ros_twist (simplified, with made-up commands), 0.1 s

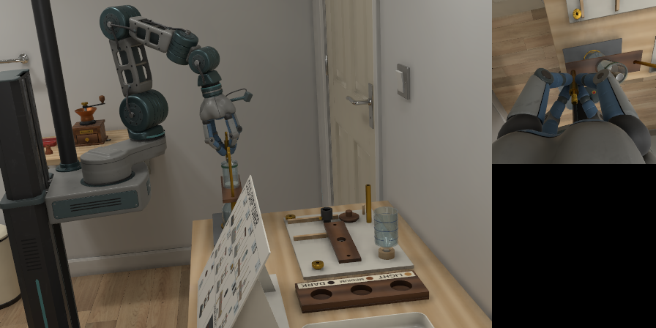R 410 -47 238, 14 -7 -99, -88 -47 -9, 13, tips 0 -17 157, 16 0 158, 0 15 158, -16 0 157. Base. Camera 177 -1686 692, 16 94 -29, 98 -20 -8

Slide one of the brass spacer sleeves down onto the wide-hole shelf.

twist: {linear: {x: -0.001, y: -0.004, z: 0.055}, angular: {x: 0.00, y: 0.00, z: 0.00}}
gripper: {position: 0.034}
thumb: {thumb_x: 0.000, thumb_y: -0.037, thumb_z: 0.001}
index: {index_x: 0.044, index_y: 0.000, index_z: 0.001}
middle: {middle_x: 0.000, middle_y: 0.049, middle_z: -0.003}
ring: {ring_x: -0.038, ring_y: 0.000, ring_z: 0.001}
cmd_vel: {linear: {x: 0.000, y: 0.000}, angular: {z: 0.00}}
